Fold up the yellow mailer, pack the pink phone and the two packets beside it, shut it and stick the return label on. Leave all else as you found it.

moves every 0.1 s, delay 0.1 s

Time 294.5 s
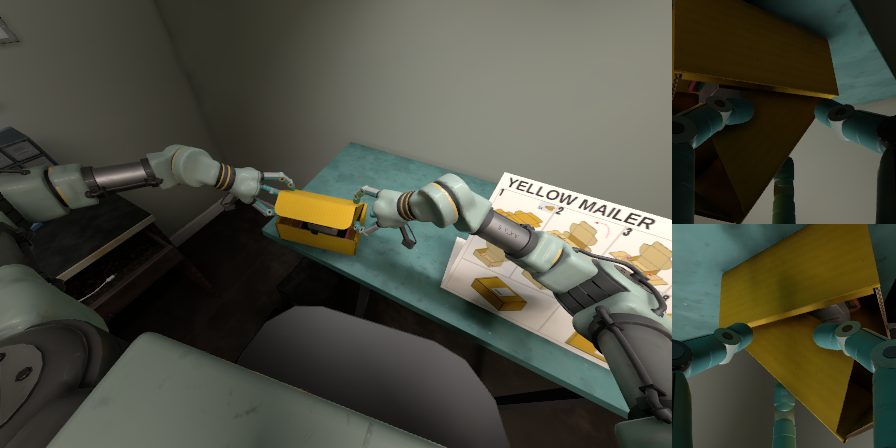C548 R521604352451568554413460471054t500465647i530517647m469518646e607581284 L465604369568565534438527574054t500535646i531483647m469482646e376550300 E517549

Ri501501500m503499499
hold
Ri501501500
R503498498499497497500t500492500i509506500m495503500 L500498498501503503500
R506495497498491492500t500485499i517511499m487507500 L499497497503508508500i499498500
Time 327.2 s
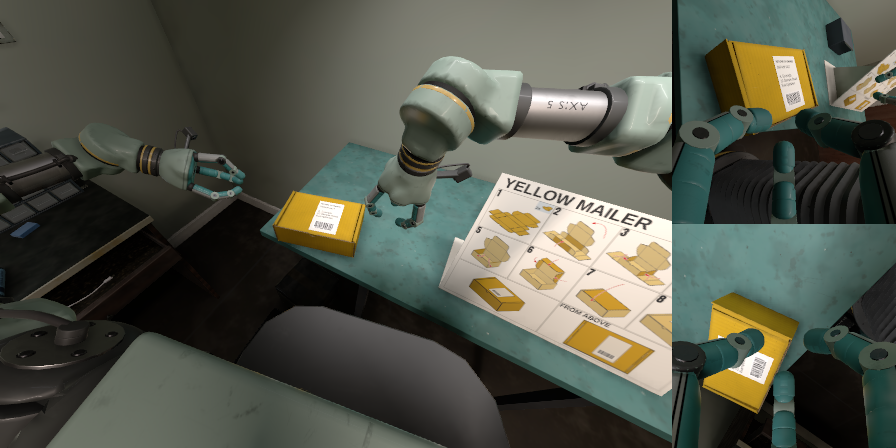C548 R531579330498597526457522413036t500474647i522513647m478513647e600522293 L442582359586547518546412510022t500519647i517490647m483490647e366546282 E517549

hold
hold
hold
hold
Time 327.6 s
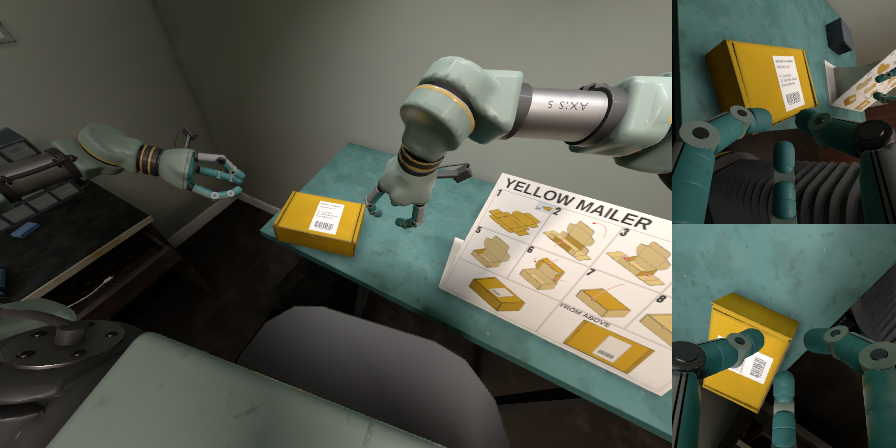C548 R531579330498597526457522413036t500474647i522513647m478513647e600522293 L442582359586547518546412510022t500519647i517490647m483490647e366546282 E517549

hold
hold
hold
hold
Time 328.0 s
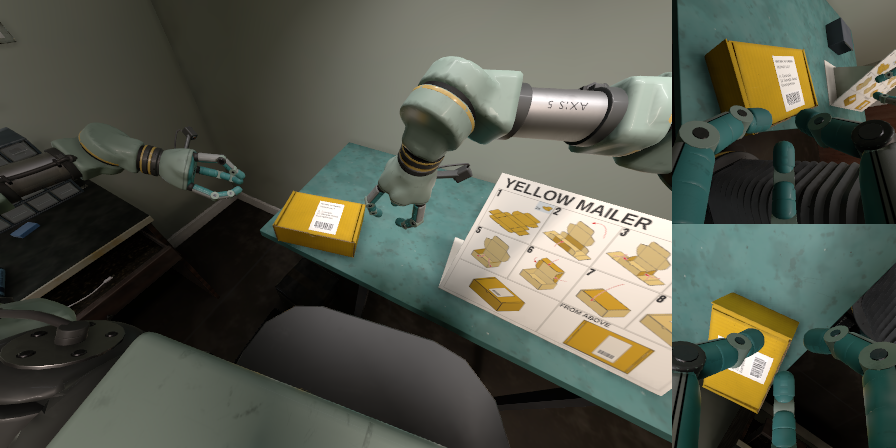C548 R531579330498597526457522413036t500474647i522513647m478513647e600522293 L442582359586547518546412509022t500519647i517490647m483490647e366546282 E517549

done
